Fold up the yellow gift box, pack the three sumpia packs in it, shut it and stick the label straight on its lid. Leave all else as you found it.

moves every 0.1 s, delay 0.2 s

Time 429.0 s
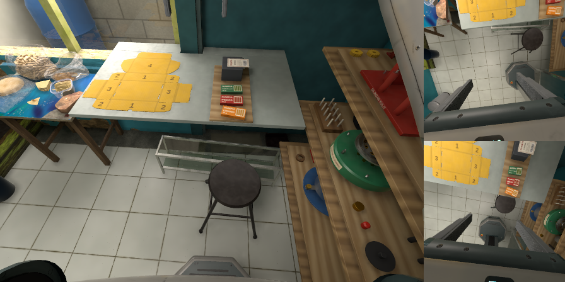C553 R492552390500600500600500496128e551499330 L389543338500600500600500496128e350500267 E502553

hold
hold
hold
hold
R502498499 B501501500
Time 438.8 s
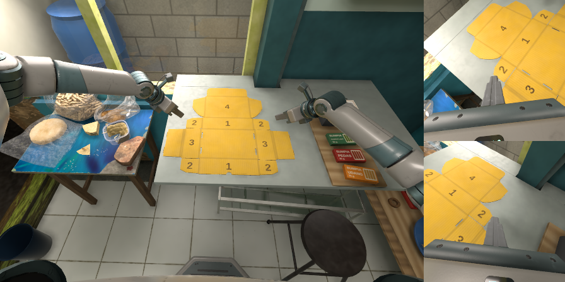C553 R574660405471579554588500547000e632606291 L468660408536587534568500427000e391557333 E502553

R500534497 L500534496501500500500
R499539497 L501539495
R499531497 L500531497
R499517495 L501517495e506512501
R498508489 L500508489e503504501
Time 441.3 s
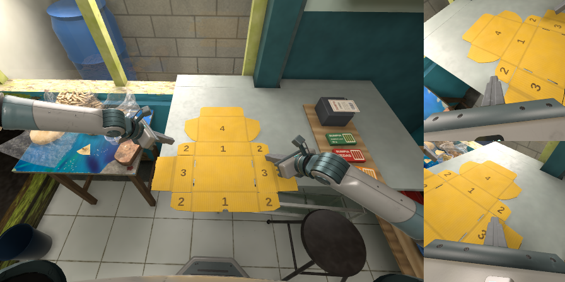C553 R553662352466571561587500549000e641617256 L461663376554578533556496417000e368559317 E502553

R477500471505500503500 L498496520506508493500e533472528
R480500474505500503500 L498497514504508494500e518490515
R480499475504499503500e493511486 L499499509503508494500e511502508
R480499476504499502500e489513479 L499500508503507494500e510507507
R481499477504500502500e487512478 L500500509503507494500e509508506
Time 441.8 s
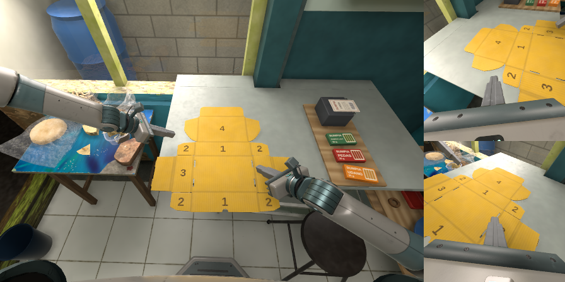C553 R543662340463565566587500549000e637624246 L461663384566569530545497411000e379549326 E502553

R476500470506500503500e481518466 L501500514504509492500e511516507
R467502458508500505500 L502500520506513489500e513528507
R459507447509500505500 L504505524507516488500e516545507
R455511441510500506500 L508515524507516488500e522560506
R464512451508500505500 L509518517505512491500e522556505
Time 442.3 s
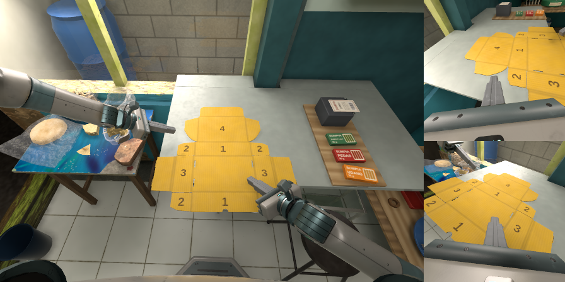C553 R532664326460557571587500549000e628632229 L462664391578558523530498405000e383557329 E502553

R478508469 L506513509503506494500
R491503486503500501500
hold
hold
hold
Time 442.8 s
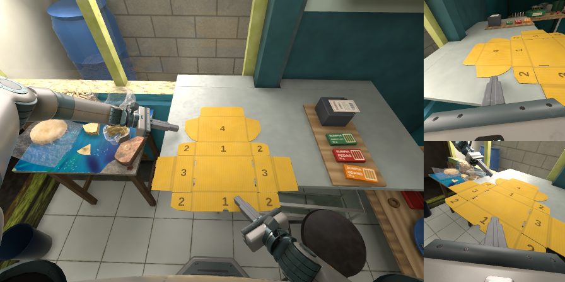C553 R523667314458550575587500549000e620636213 L464668396585550517520500402000e389571330 E502553

hold
hold
R501499500
hold
hold
R501500499
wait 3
R504508499
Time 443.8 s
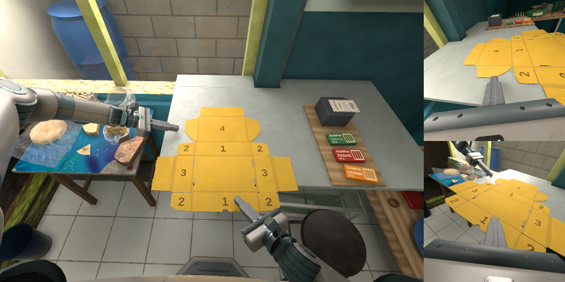C553 R523667314457550575587500549000e620636213 L464668396585550517520500402000e388571330 E502553

R506518499
R506526500500499500500
R504528502
R502528505
R501527507 L503499500
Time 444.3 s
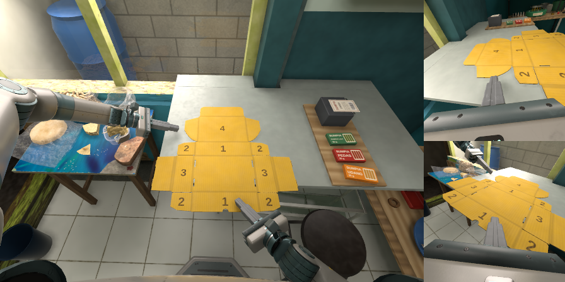C553 R524673315457550575587500550000e620635211 L464668396585550517520500402000e388571330 E502553

R500519506 L518500503e508505502
R500510503 L535500506e514512505
L548499509e519516506
L552498511e522515506
L553498511e527513509
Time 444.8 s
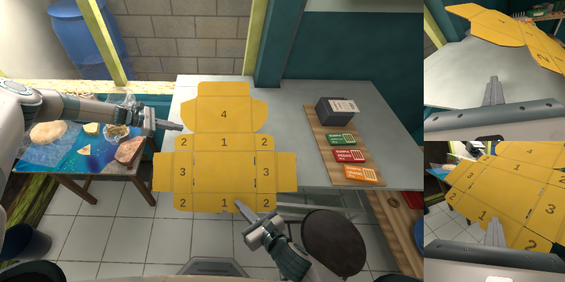C553 R525681317457550575587500550000e618637211 L473669397585550517520500402000e392574331 E502553

R500499499 L551498510
R500493496 L537499507
R500485493 L520499503
R500476492
R499470495500501500500
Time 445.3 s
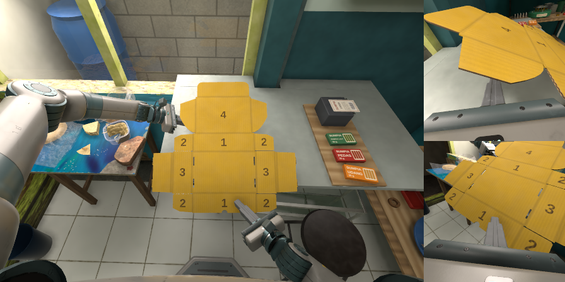C553 R524679315457550575587500550000e618636211 L490668401585550517520500402000e401577335 E502553

R497464505501503501500
R495461517503505501540e488510513
R490466531506509502540e470521513
R486475541508513503540
R483485547510516504540
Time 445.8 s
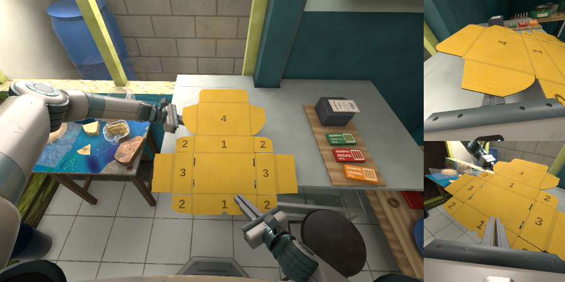C553 R523666319460548578589499546036e616639214 L491668401585550517520500402000e401578335 E502553

R482493550511517504540
R481497550512518504516
R482500548511518504500e413524500
R487508533508513503500
R493515517
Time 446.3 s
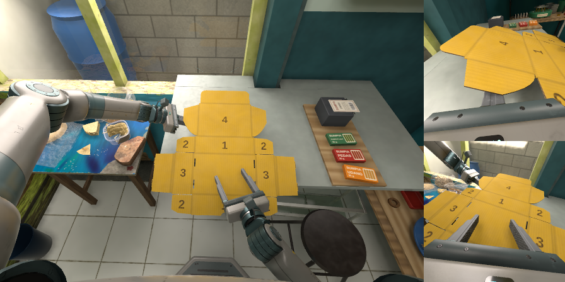C553 R516662340478533592597500523090e585651214 L491668401585550517520500402000e401578335 E502553

R498521505
R500523500
R501524497
R501524495
R500520495
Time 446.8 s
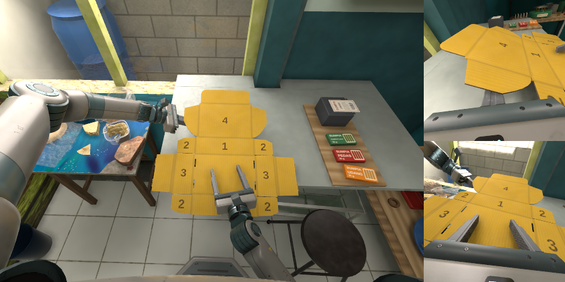C553 R514669345484528594599500517090e574653211 L491668401585550517520500402000e401578335 E502553

hold
L501499500500499501500
hold
hold
L501499499500500500500
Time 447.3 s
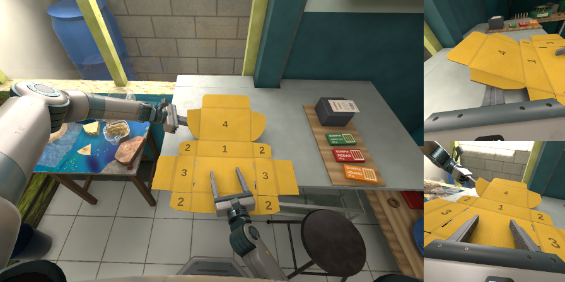C553 R514671345483526595598500518090e572652209 L491669402585550518520500402000e402578335 E502553

L503490494500502500500
L506475484500505500500
L507463472500510500500
L506457462500515500500
L504458454500518501500
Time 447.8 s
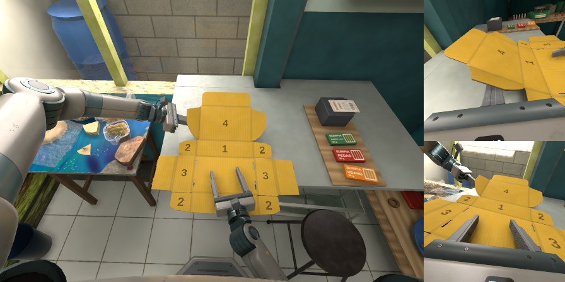C553 R514671345483525595598500518090e572652209 L492663398586550514516500401000e399573335 E502553

L502461450499518501500e482466497
L501467446499515500500e477471492
L500474444499510500500
L499482443500506500500
L498489442
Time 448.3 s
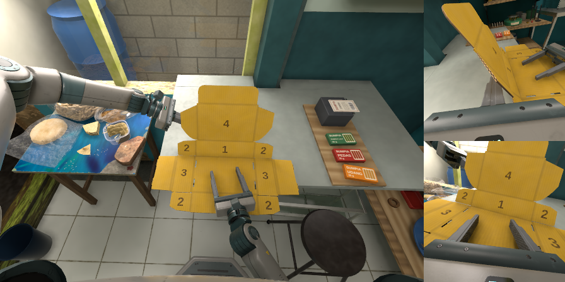C553 R514671345483525595598500518090e571652209 L492648378586550496495500400000e390559333 E502553

L498497441
L498505442
L499514443
L499522447
L499521457
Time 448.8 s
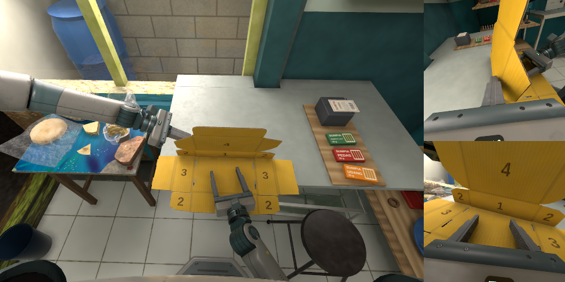C553 R514671345483525595598500518090e572652209 L491648355586550494493501400000e378557326 E502553

L499515474
L500507488
L501502495
hold
hold
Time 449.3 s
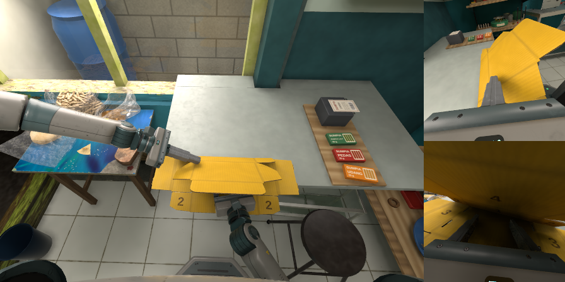C553 R514671345483526595598500518090e572652209 L490653345586550494493501400000e375563322 E502553

hold
hold
L501494508
L502483524
L503477542
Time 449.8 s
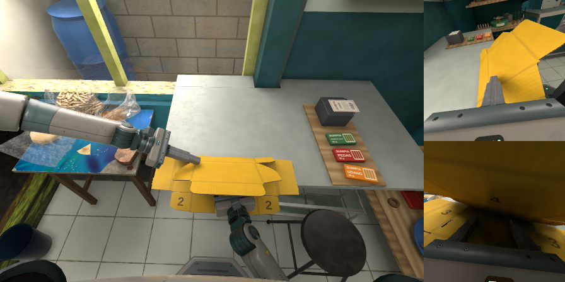C553 R514671345483526595598500518090e572652209 L491653345586550494492501400000e375563323 E502553

L503478554
L504484560
L504492562
L490499553500499502500
L465505536500498506500e500496500
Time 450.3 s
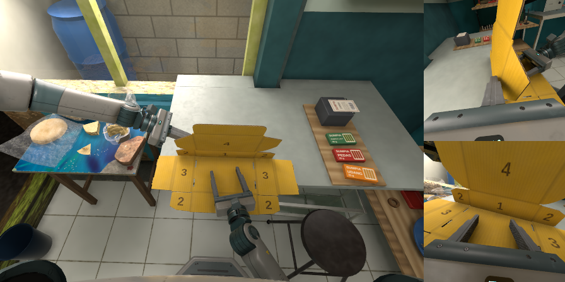C553 R514671345483526595598500517090e572653210 L491646365586550493492500400000e383556330 E502553

R503504493495500499460e513499505 L442508519501498510500e477496485
R505489485494499499460 L428509509501497513500e466494477
R508479472493497498460 L434512493501497515500e465490475
R511475458493495499460 L452514471501498517500
R514483445492493498470 L474516448501499518500e476478482
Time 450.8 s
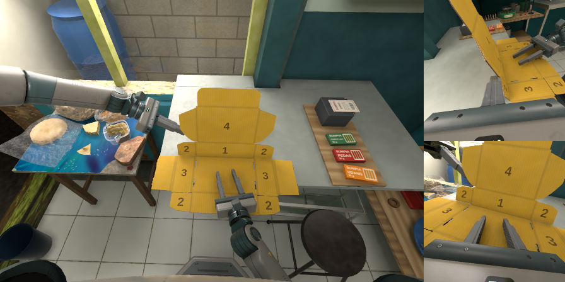C553 R515668341483530594598500518030e578652209 L471649374579561496495500400000e377554324 E502553

R514492438492491498500 L493517434501500518500e487474489
R512498443493491498500e548477475 L505514440502500516500e501475500
R507501456495492499500 L514509460502500511500e514476511
R504503469496494499500 L519507478502500508500e523480518
R503503477497495499500 L521505489502500506500e530482522
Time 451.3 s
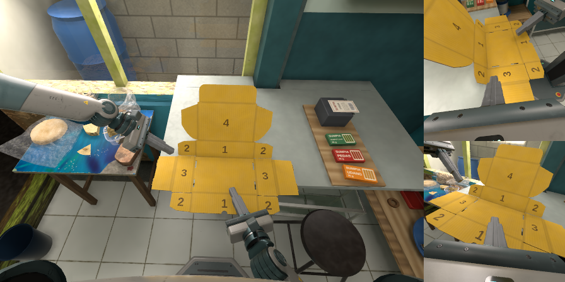C553 R519665319473540588596500529000e596644199 L465656354563578498496501400000e372544322 E502553

R502503478497495499500 L522504492502500505500e533482523
R503503477498495499500 L521504492502500505500e532486521
R503503477498495499500 L522503493502500505500e529492518
R503503478498495499500 L522503494502500505500e527496516
R502503479497496499500 L523503496502500504500e526498515
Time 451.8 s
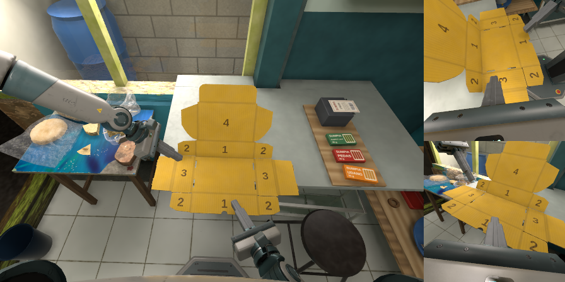C553 R520666309468544584593499536000e604638195 L474659350557582501496504400000e384537330 E502553

R502503479497496499500 L524503497502500504500e515508510
R502503479497496499500 L524503497502500504500e501526503
R502504478498495499500 L523503498502499504500e489540497
R501504479498496499500 L522503499503499504500e484553492
R501510484498496500500 L525503499503499504500e484569488
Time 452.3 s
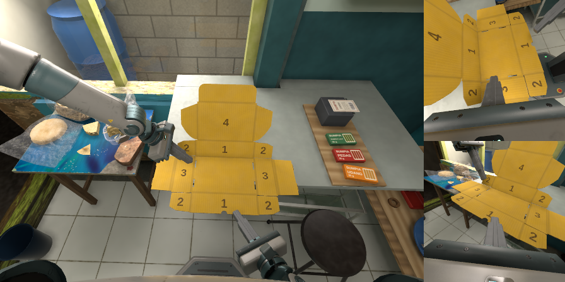C553 R521668301463548580591500542000e611634192 L483660348551586502495506400000e389543333 E502553

R501517489 L528504499503499505500e489580486
R501523493499498500500 L529504500504499505500e498584485
R502525495499498499500 L530504501504498506500e509581487
R498522504 L535505500505498506500e523582488
R493518518 L543506499505498508500e540586489
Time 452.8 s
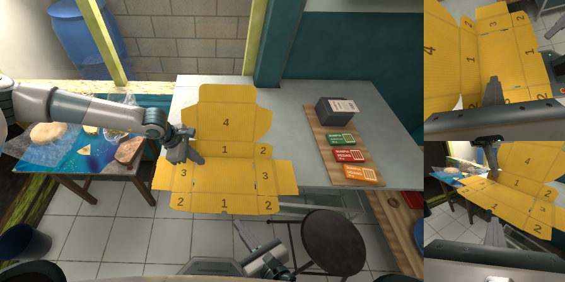C553 R522675296461550577589500545000e614631191 L495662348545589506495509401000e386573328 E502553

R489514528 L549509498506498509500e555584490
R491509524 L549518498506498509500e563574491
L545528498505499508500e561560490
L532532498504499505500e545548486
L518529497e527538482
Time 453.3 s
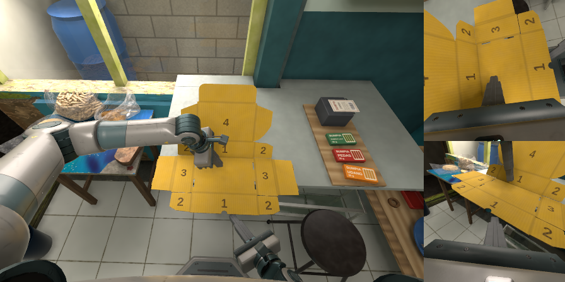C553 R519680304460550577589500546000e610637198 L513668347534593513496515401000e407604324 E502553

R499499499 L506519498e512525485
L501512498
hold
R500500501
hold
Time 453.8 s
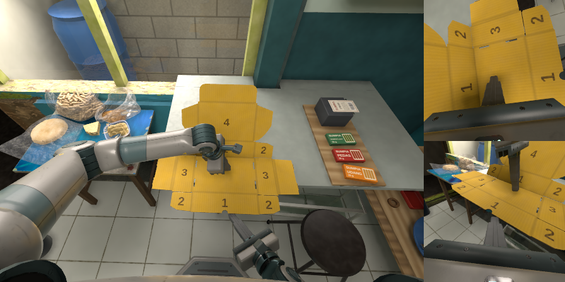C553 R519680305460550577589500546000e611637200 L518673348532593516496518402000e413614321 E502553

hold
R501489500
R502479501
R504473504
R507473507
R510474512
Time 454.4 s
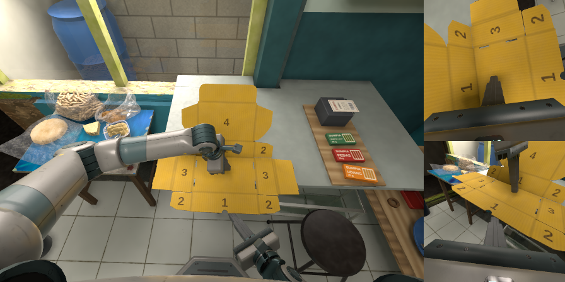C553 R519677305460550577589500546000e612637201 L518673348532593516496519402000e413614321 E502553

R512475515
R510476519
R507478524
R504482528
R504486532
